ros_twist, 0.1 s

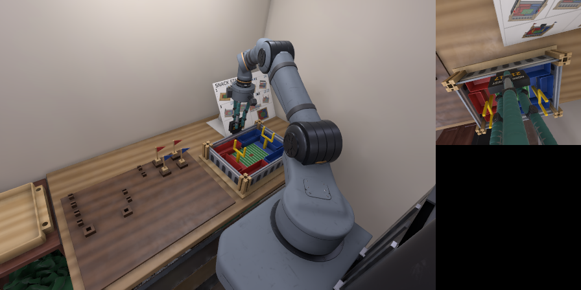R 604 -320 146, -1 0 -100, 51 -86 0, 29. Base. Camera -5 326 719, 59 -51 -63, -61 -79 6

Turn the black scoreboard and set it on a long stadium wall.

twist: {linear: {x: -0.011, y: 0.004, z: -0.022}, angular: {x: 0.00, y: 0.00, z: 0.00}}
gripper: {position: 0.021}
cmd_vel: {linear: {x: 0.000, y: 0.000}, angular: {z: 0.00}}
